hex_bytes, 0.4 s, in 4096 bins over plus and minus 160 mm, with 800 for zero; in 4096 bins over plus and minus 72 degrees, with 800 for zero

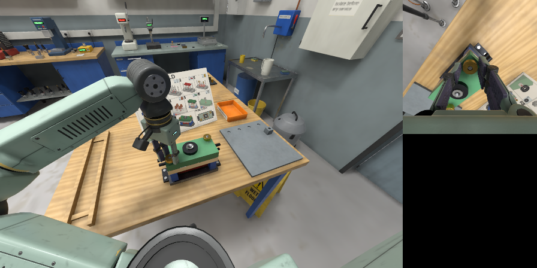R -104 349 271, 1 100 0, -89 1 47, 36. Base. Camera 495, 0 68 74, 100 0 0

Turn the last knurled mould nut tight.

7F67F78037F77FD2FCB3C800800800
